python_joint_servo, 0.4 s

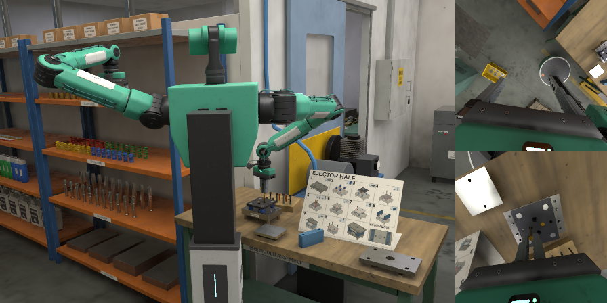R joints 85 37 -126 116 -113 57 -51, 439 -171 157, 1 1 -100, 68 74 1, 10. L joints 42 123 -18 120 125 -100 17, 301 504 642, 0 0 -100, 0 -100 0, 110. Torso joints 869. Base. Camera -1424 -196 773, 97 11 -22, 10 -99 -4
right.servo_j([1.486, 0.654, -2.191, 2.018, -1.981, 1.001, -0.892])
right.gripper.move(0.010)
left.servo_j([0.726, 2.139, -0.321, 2.101, 2.183, -1.739, 0.288])
left.gripper.move(0.110)
torso.move(0.869)
base.move(0.000, 0.000, 0.000)

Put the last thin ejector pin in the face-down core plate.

right.servo_j([1.467, 0.647, -2.194, 2.000, -1.995, 0.992, -0.890])
right.gripper.move(0.000)
